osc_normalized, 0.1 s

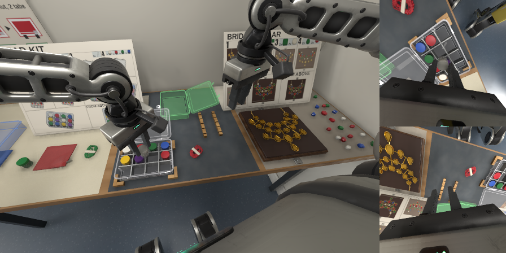R 351 -280 174, 0 0 -100, -20 98 0, 26. L 368 8 90, 0 0 -100, -50 86 0, 27. Base. Head -23 49. Camera 112 -31 429, 61 -26 -75, -39 -92 0

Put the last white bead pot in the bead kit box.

[0.000, 0.000, 0.000, 0.000, 0.000, 0.000, 0.53, -0.008, -0.028, -0.018, 0.000, 0.000, 0.000, 0.61, 0.000, 0.000, 0.000, 0.000, 0.000]
